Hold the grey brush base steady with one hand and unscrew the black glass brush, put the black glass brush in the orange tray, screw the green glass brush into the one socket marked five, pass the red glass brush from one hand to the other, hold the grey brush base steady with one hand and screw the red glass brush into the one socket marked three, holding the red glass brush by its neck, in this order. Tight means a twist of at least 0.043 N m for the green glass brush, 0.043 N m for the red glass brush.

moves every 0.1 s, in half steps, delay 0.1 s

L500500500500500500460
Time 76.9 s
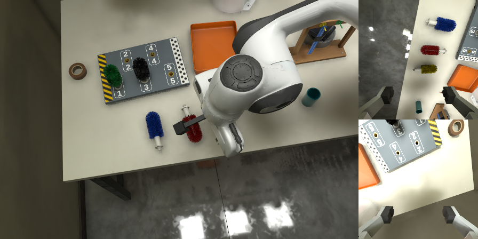C568 R450692442493599486402496520080e560592463 L513692323487599505462490592080e629600345

L497502513503488500460
L493506532505470503460
L486512558512450505460
L482516578516430507460
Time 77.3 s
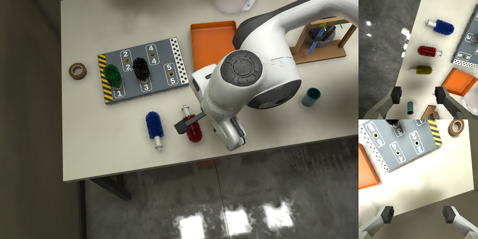C568 R450692442493599486402496520080e560592463 L512693328484599506448486584047e629600346

L486514564512442505500
L492506530505474503500
L498500501e503500487
R502502493500496500490 L497502513504492502500e501500486
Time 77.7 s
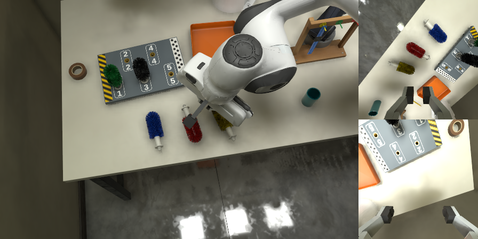C568 R450692442493599486402496520080e560592463 L510696338479597507423479561014e628600350

R505508472503484500500 L489510546514460504500
R508516447507470502500 L482518581522432505500
R513524422508456504500 L479520593527420504500
R517528402510446502500 L478518592529418504500
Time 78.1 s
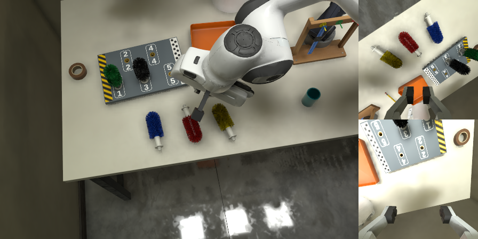C568 R451694434494599488400494503070e558591463 L507698350473596511408471526014e627601350

R519530395510442502500 L478518592532420504500
R518530397508440501500 L479520593532422504500
R518532397508440501500 L479518593534424503500
R518532397507442499500 L479520593538424502500
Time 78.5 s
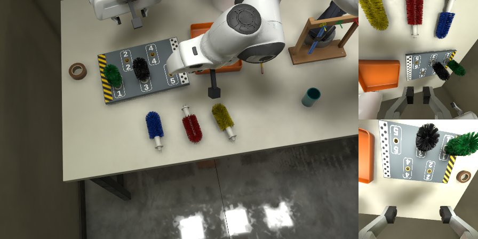C568 R455701411497600494409495459070e547589463 L502702371463592514413471461014e624603357

R518530397506442498500 L478518592541424502500
R514528405506446498500 L479520593541426499500
R511522426504458499500 L478518592541428499500
R507516450502472499500 L478518592544428500500e480532561
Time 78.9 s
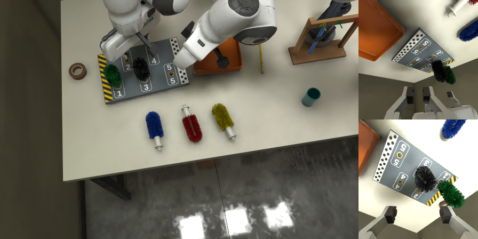C568 R458707390500600500434500425070e526590463 L498706391454587518451492413014e619607367

R504508476 L479520593547430500500e482536562
L478528589546436498500e478542558
L476542575538448499500
L475558557528462500500
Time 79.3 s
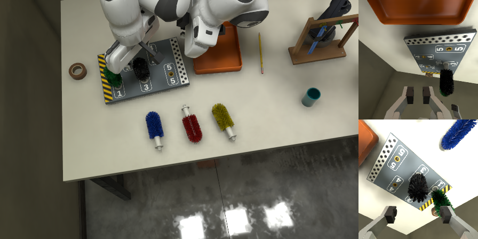C568 R459709385500600500441500420070e518591463 L493711410446581521501526403014e615615380

R500500500 L476568536516478500500
L477570519507492502500
L476572509
L478570505
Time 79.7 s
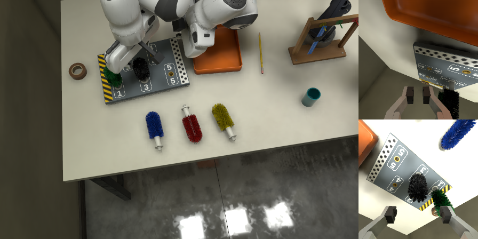C568 R459709385500600500440500420070e518591463 L488726418443579521516536408014e607628386

L484560506500502500500
L486544502
L492522499
hold
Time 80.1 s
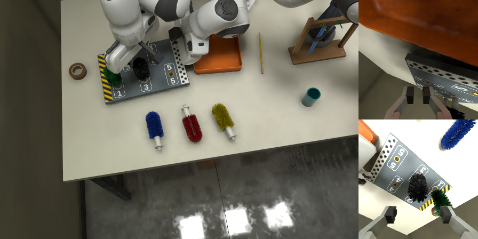C568 R459709385500600500440500420070e518591463 L484738419443579522515536408014e602639387

hold
hold
hold
hold
R498514501500498500500 L500510500
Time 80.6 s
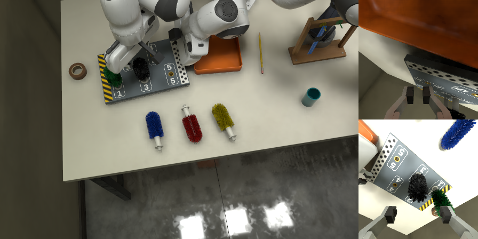C568 R459709385500600500440500420070e518591463 L484738419443579522515536408014e601640386

R497530500 L498518501
R498540501 L497524500
R500538500 L497518500
R498538501 L500512500
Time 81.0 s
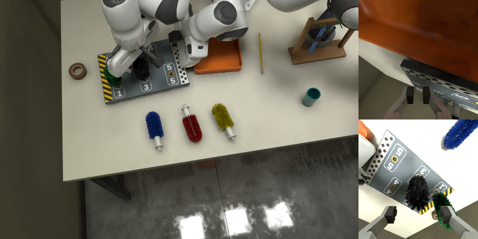C568 R458715385500600500441500419070e513593463 L484741419443579522515536408014e600643386

R500536500e460516502 L501510502
R500534500
R500528500
R500516500
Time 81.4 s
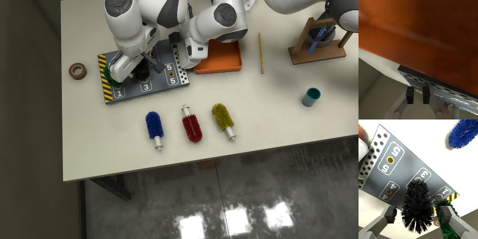C568 R458723385500600500441500419070e504597463 L484743419443579522515536408014e600644386

hold
R500500500
R502500499500500500477
hold
R500500500
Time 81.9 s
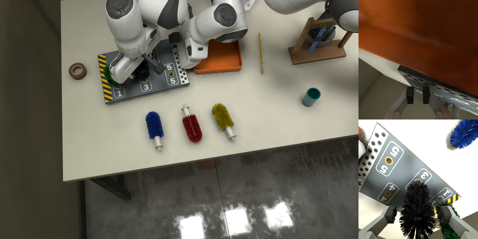C568 R458724385500600500441500419070e503597462 L484743419443579522515536408014e599644386

hold
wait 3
R499500498500500500497
hold
hold
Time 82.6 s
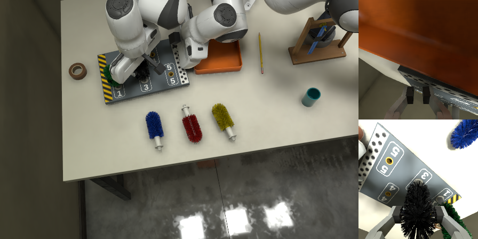C568 R459724385500600500441500419050e503597462 L484743419443579522515536408014e599644386

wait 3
L500502500
L500508500
L500512500
L500516500
hold
hold
R499500498500494500500
R499498498500482500500
R499498498500446500500
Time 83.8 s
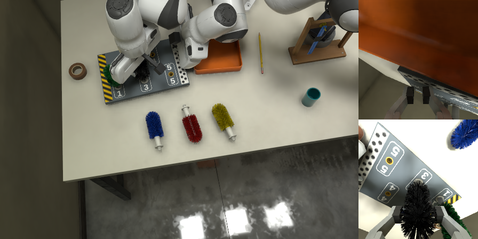C568 R459724385500600500442500418050e502597462 L484743419442579521515536408014e600644386

R499498498500410500500
R499498498500394500500e480506520
R500498500500392500500e475508523
R500498500498392501500e478510524 L500514500
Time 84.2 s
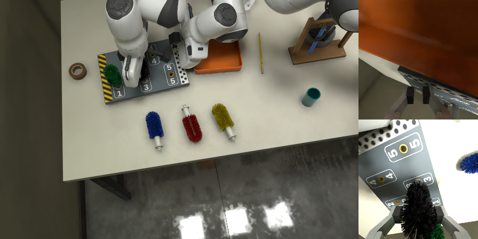C568 R459724385500600500497500400050e500598465 L484743419442579521515536408014e600644386

R500498500498394501500e478510524
R500498500500394500500e474512525
R498498501500394500500e473514527
R498498501500394500500e473516527
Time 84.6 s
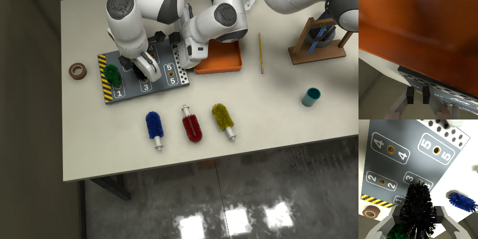C568 R459724385500600500573500431050e494601470 L484743419442579521515536408014e600644386

R498498501500394500500e472518529
R498498501500394500500e470522530
R498498501499394498500e469524531
R500498500499396498500e470526530
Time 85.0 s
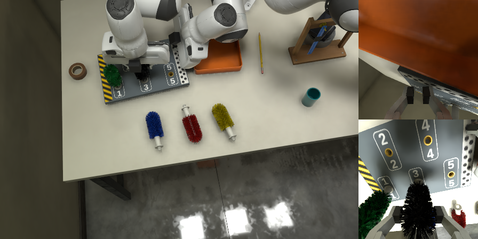C568 R459724385500600500600500508050e488605477 L484743419442579521515536408014e600644386

R500500500500396500500e470526530
R499500498500394500500e472528529
R499498498500394500500e472530529
R499498498500394500500
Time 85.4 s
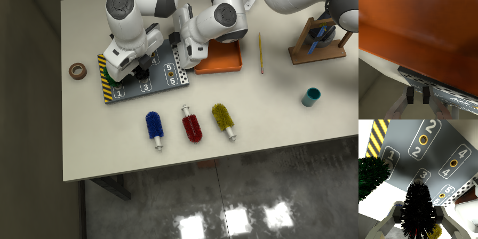C568 R459724385500600500562500579050e481611483 L484743419442579521515536408014e600644386

R499498498499394498500
R499500498499394498500
R499500498500394500500e478532524
R499500498500394500500e478534524
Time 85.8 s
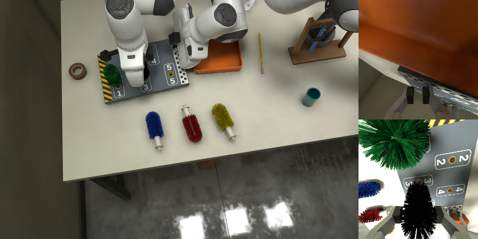C568 R459724385500600500483500599050e476617489 L484743419442579521515536408014e600644386

R499500498499396498500
R499500498499396498500
R499500498500394500500
R500498500500394500500e486530517
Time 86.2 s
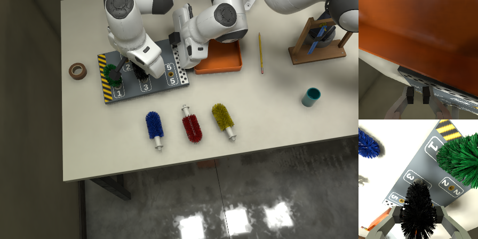C568 R458723385500600500416500555049e472624493 L484743419442579521515536408014e600644386

R500500500499402498500e486530517
R500500500500440500500e492518509
R500500500500482500500e497506503
hold
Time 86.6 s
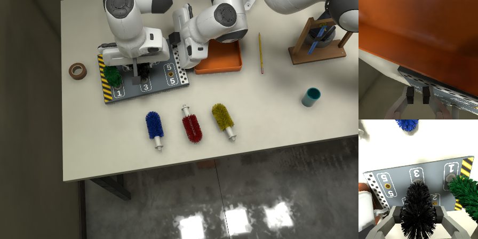C568 R459723385500600500401500489049e470630496 L484743419442579521515536408014e600644386

hold
R500500500500506500510
R500500500500518500500
R500500500500556500500
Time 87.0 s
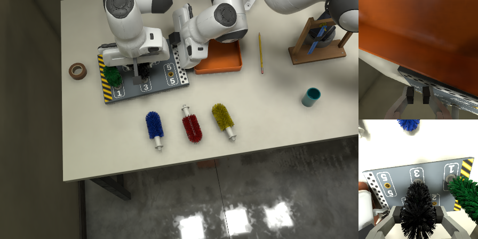C568 R458723385500600500400500490053e470630496 L484743419442579521515536408014e600644386

R500500500500590500500
R502500499499604498500e513474487
R502500499499608498500e513476487
R501502502500608500500e516474484
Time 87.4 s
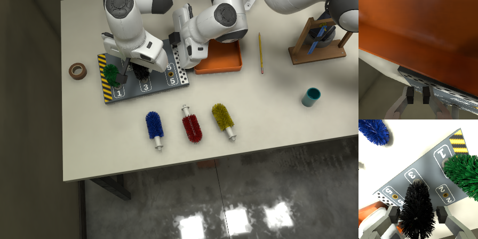C568 R458723385500600500412500548059e472625494 L484743419442579521515536408014e600645386

R501500502500606500500e517472483
R500500500500606500500
R500500500500606500500
R500500500500606500500
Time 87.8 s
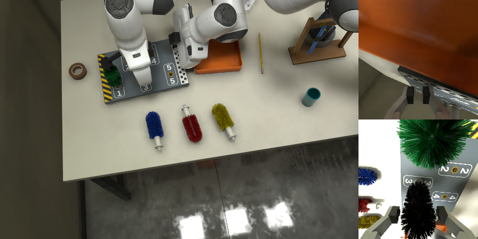C568 R458723385500600500477500597059e476618490 L484743419442579521515536408014e600645386

R500500500500606500500e522474479
R500500500500606500500e522476479
R500500500498604501500e525472477
R500500500498604501500
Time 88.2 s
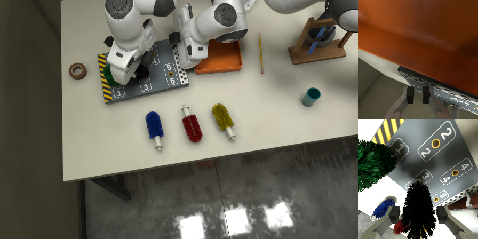C568 R458723385500600500557499582059e481612484 L484743419442579521515536408014e600645386

R500500500500606500500
R502500499500606500500
R500500500500606500500e527478473
R500500500500606500500e526482475
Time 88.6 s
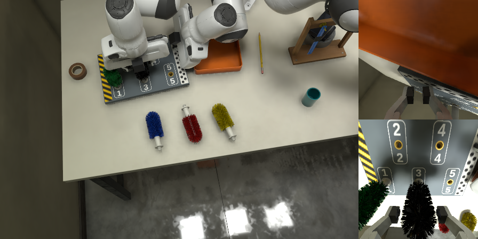C568 R458723385500600500599500514059e488605477 L484743419442579521515536408014e600645386

R500500500500606500500e528482474
R502500499500604500500
R498500501500604500500
R500500500500606500500
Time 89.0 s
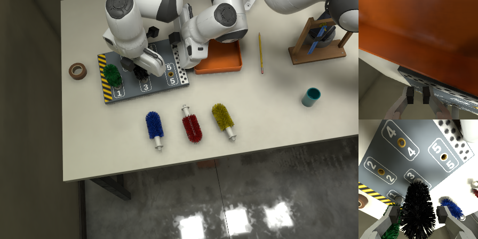C568 R458723385500600500577500436059e494601471 L484743419442579521515536408014e600645386

R500500500500606500500e523488478
R500500500500606500500e521492482
R500500500500606500500e521492482
R502500499500604500500e521492482
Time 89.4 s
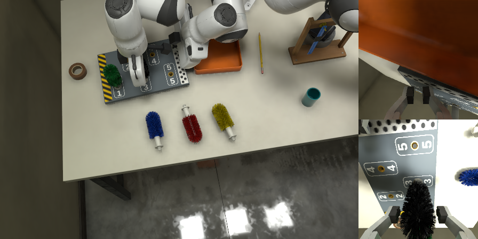C568 R458723385500600500505500400059e499598466 L484743419442579521515536408014e600645386

R500500500500598500500e517494486
R500500500501560502500
hold
R500500500500500500500
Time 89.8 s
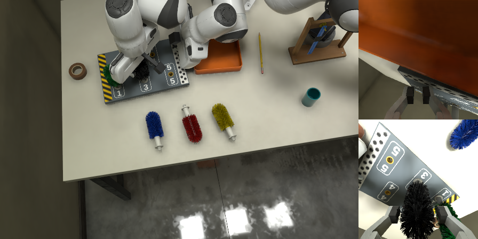C568 R458723385500600500441500420059e503597462 L484743419442579521515536408014e600645386

hold
hold
R500500500500492500488
R500500500500480500500
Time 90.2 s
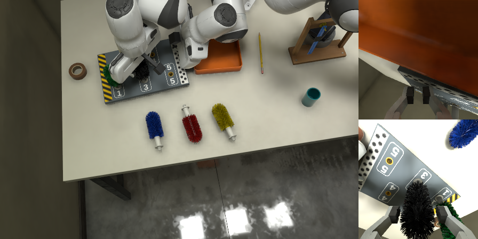C568 R458723385500600500440500420059e503597462 L484743419442579521515536408014e600645386

R500502500500446500500
R499500498500410500500
R499500498500394500500e477508519
R499500498500392500496e474510525
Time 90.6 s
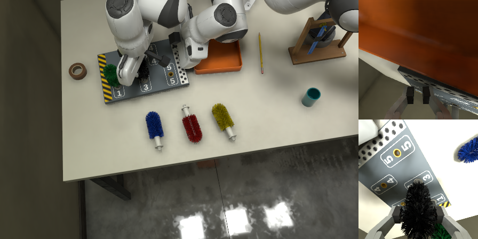C568 R459723385500600500477500403050e502598464 L484743419442579521515536408014e600645386

R499500498500392500500e475510523
R499500498500392500500e474512525
R499500498500394500500e472514526
R499500498500394500500e471516527
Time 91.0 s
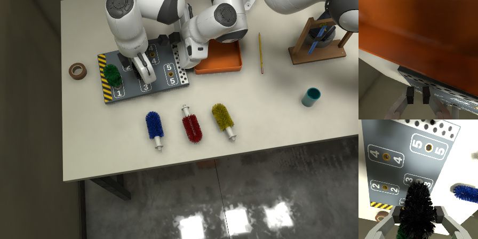C568 R459723385500600500557500418050e496600469 L484743419442579521515536408014e600645386

R499500498500392500500
R499500498499392498500
R499500498499394498500
R500500497499394498500e466528534
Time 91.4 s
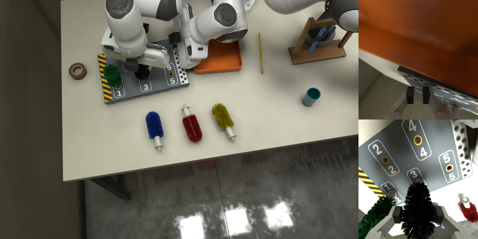C568 R458723385500600501599500486050e490603475 L484743419442579521515536408014e600644386

R500500497499394498500e463532536
R500500497499394498500e466532534
R500500497499394498500e469530531
R500500497499394498500e472532529
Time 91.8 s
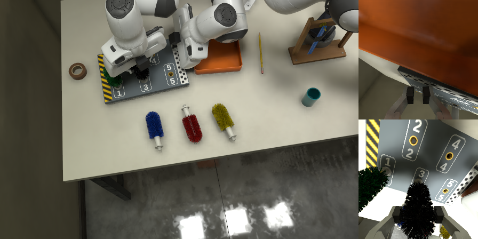C568 R458723385500600501577500564050e483609482 L484743419442579521515536408014e600645386

R502500499499392498500e473532527
R502500499500392500500e475532526
R500500500500394500500e475532523
R500500500499396498500e477532522
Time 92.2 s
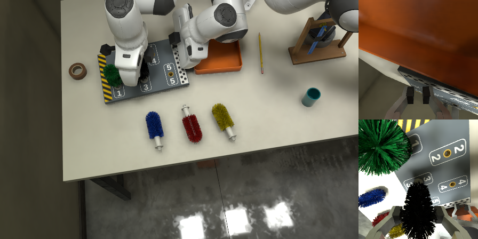C568 R458723385500600500504500600050e477616488 L484743419442579521515536408014e600644386

R500500500499394498500e478532521
R500500500500394500500e480532520
R500500500500394500500e481532518
R500500500499394498500e484530516
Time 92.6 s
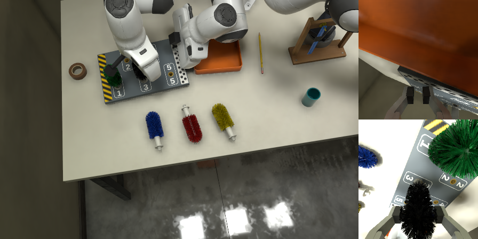C568 R458723385500600500429500570050e473623493 L484743419442579521515536408014e600644386

R500500500500394500500e486528514
R500500500500402500500e487526513
R500500500499442498500
R500500500500482500500
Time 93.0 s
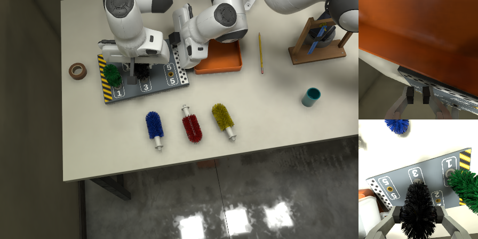C568 R458723385500600500400500497050e470629496 L484743419442579521515536408014e600644386

hold
hold
R498502501500506500510
R498502501500518500509
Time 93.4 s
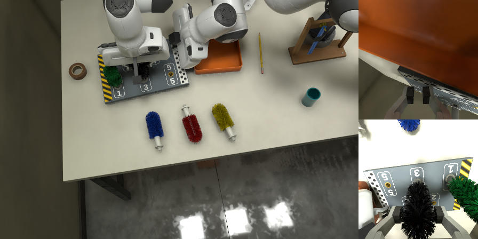C568 R459723385500600500401500489050e470630497 L484743419442579521515536408014e600645386

R498502501500554500500
R502500499499590498500
R502500499499604498500e511476488
R500500500500606500500e513478487
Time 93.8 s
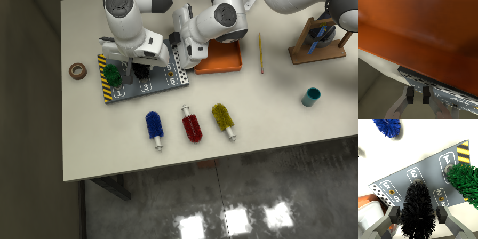C568 R458723385500600500404500529059e471626495 L484743419442579521515536408014e600645386

R500500500500606500500e516474484
R502500499500606500500e517470483
R500500500500606500500e519470482
R500500500500606500500e520470480
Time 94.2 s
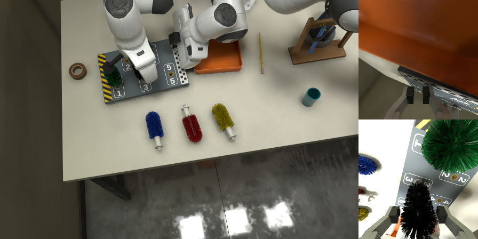C568 R458723385500600500457500590059e474620491 L484743419442579521515536408014e600645386

R500500500500606500500e522470479
R500500500500606500500e523470478
R500500500500606500500e526470475
R500500500500606500500e528470474
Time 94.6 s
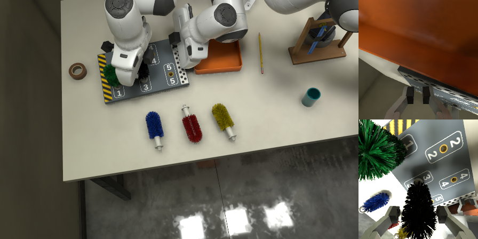C568 R458723385500600500538500593059e479614486 L484743419442579521515536408014e600645386

R502500499500606500500e528470474
R500500500500606500500e529472473
R501500502500606500500e531474471
R500500500498606501500e531474471
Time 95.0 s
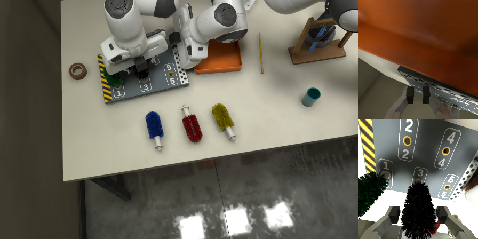C568 R458723385500600500594499534059e485607480 L484743419442579521515536408014e600645386

R500500500500604500500e531478471
R500500500500604500500e530480470
R500500500500606500500e531482471
R500500500500606500500e529484473
